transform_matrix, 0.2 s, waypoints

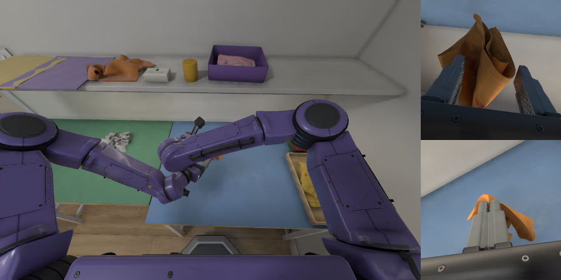R 497 16 237, 76 -39 -53, -45 -89 0, 2. L 463 42 139, 81 -42 -40, 46 89 0, 66. Base. Head 0 50. Camera 127 1 661, 64 0 -77, 0 -100 0
right matrix: 0.472 -0.451 0.757 0.497 -0.235 -0.892 -0.385 0.016 0.849 0.004 -0.528 0.237; gripper: 0.002
left matrix: -0.360 0.458 0.813 0.463 0.183 0.889 -0.419 0.042 -0.915 -0.002 -0.404 0.139; gripper: 0.066
base: 0.000 0.000 0.000
head: 0.000 0.873

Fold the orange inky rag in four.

right matrix: 0.472 -0.451 0.757 0.497 -0.236 -0.892 -0.385 0.015 0.849 0.004 -0.528 0.237; gripper: 0.004
left matrix: -0.370 0.453 0.811 0.475 0.181 0.891 -0.415 0.038 -0.911 -0.007 -0.412 0.134
head: 0.002 0.864
